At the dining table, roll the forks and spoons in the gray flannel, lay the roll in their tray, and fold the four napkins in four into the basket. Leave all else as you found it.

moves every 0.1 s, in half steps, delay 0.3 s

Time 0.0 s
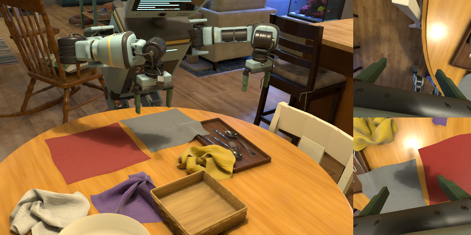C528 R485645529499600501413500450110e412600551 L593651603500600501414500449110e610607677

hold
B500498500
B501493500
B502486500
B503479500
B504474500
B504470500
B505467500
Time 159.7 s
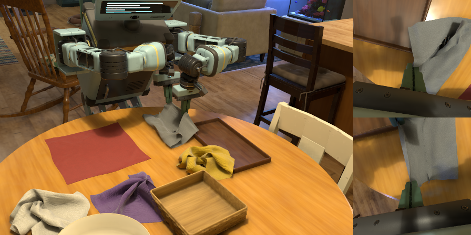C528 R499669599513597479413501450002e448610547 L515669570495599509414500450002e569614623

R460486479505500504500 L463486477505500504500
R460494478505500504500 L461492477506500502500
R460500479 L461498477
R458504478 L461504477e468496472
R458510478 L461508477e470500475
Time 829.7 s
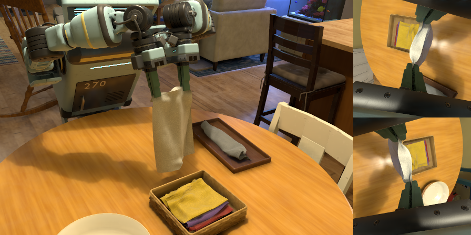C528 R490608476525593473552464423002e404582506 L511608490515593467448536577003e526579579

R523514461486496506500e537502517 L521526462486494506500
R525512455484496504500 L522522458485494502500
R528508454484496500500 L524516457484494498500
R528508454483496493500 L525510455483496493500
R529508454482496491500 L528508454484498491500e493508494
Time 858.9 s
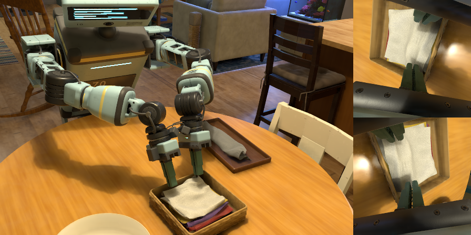C528 R504667453530586459549449429004e415615502 L524667468518589458449545573003e526612567

R490470512505500504500 L491472510506500502500
R493480509 L493478509504500501500e498480501
R496486507504500501500 L496484505
R497492503 L499492502502500501500
hold
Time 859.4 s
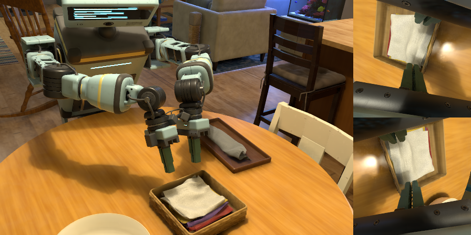C528 R501658456527589464550455426004e414609502 L522658470516591463448540576003e525607567

hold
hold
R482488512503500503540 L498486520503502503540
R462474523507502506540e463472485 L497472541507502504540
R445460532510502507540e450462484 L498460560512502503540
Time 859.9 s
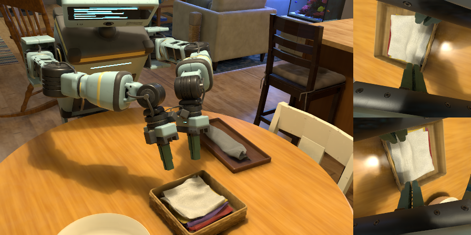C528 R501656457527590465550456426004e413608502 L522656471516592464448539576003e524605567

R437458540514502508540 L495458571513502504540
R430460543516504509540 L495460577515502506540
R427462544516504511540 L496462580515502506540
R427466546514502510540 L497466584515502504540
R424468547512502510529e438474491 L497468584513502504533e536472550
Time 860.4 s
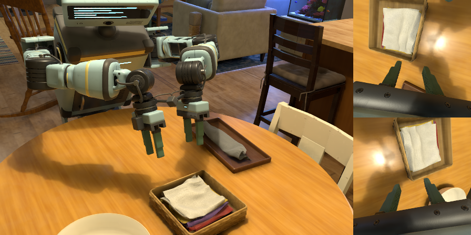C528 R489648464521594473551465421060e403602498 L520648484512595471448531580055e532599574

R423472547512504510500e437474495 L497470584512502503500e534472551
R423474547512504510500e438480497 L499472587512502503500e534478551
R421476546512502510500e437486497 L499474587512502503500e533484553
R421476546510502509500e436488499 L498478589512502503500e531486552
R423478547510502507500e439490502 L498480589512502503500e531488554
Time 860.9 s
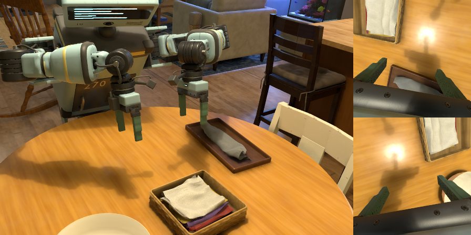C528 R469639476513598483551478417110e387595495 L520639506508598482449520583110e542592586

R423482547510502507500e439492504 L498482589512502503500e527490553
R422484549510502507500e438494506 L498482589510500503500e526490557
R422484549509502507500e438496507 L498482589509500505500
R423484547509500507500e437498509 L499484591509500505500
R425486545509500507500e439502510 L499488587509500505500
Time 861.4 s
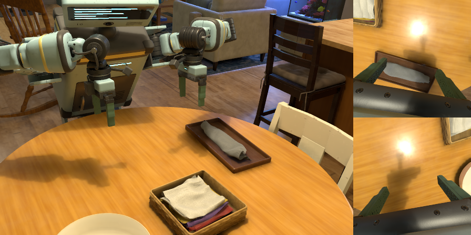C528 R448634488506599491550489414110e370592495 L519634530505599491450510586110e550589601

R435488540507500504500e445502512 L499488577507500504500
R445492534507500504500e451502511 L498490566507500504500
R457494527 L500494552506500502500
R470496519503500503500 L500496537504500501500
R483500510 L500500521
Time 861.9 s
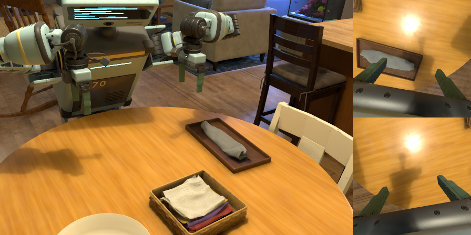C528 R429630500502600497550497414110e353592498 L518630552501600497449503586110e556588617

R495500503502500501500
hold
hold
hold
hold
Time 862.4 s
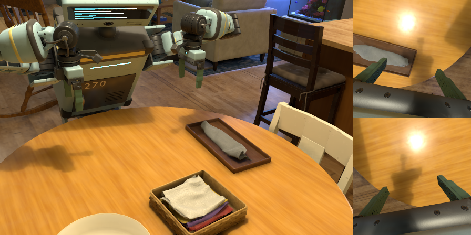C528 R423629503500600500550500414110e347592499 L518629559500600499449501586110e558589623

hold
hold
hold
hold
hold
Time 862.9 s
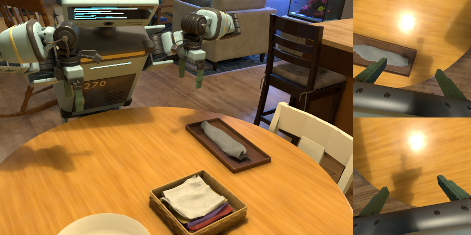C528 R423629503500600500550500414110e348592499 L518629559500600500449500586110e558589623

hold
hold
hold
hold
hold
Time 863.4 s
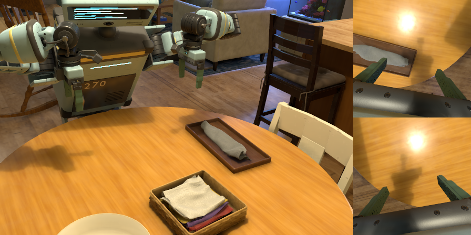C528 R423629503500600500550500414110e348592499 L518629559500600500449500586110e558589623

done
